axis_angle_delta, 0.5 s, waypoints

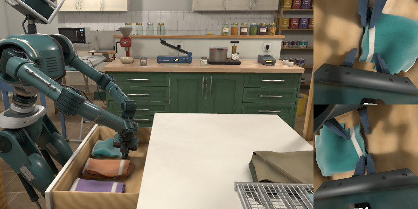R 446 -60 695, -15 53 -84, 98 0 -17, 8. L 434 23 698, -11 -9 -99, -99 1 11, 52. Base. Camera 664 -1319 1312, -5 96 -28, 100 5 0

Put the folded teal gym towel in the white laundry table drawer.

right position: -0.2 -0.1 -0.4; rotation: -0.52 0.48 0.71 0.5; gripper: 0.7
left position: 0.1 0.0 -0.8; rotation: -0.02 1.00 0.10 0.2
base: 0.0 0.0 0.0
